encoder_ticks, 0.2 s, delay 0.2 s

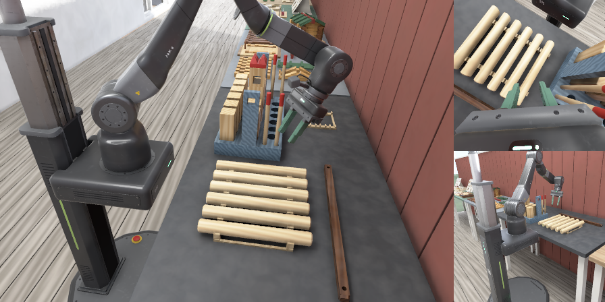R joints -15 46 71 -1 89 -21, 539 57 983, -42 -14 -90, -56 81 14, 41. Torso joints 477. Base. Camera 479 -756 1454, -12 82 -56, 99 15 1
1874,2574,2855,2032,3062,1811,41,477,0,0,2048

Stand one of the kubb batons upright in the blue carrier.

1893,2618,2848,2070,3048,1985,41,477,0,0,2048
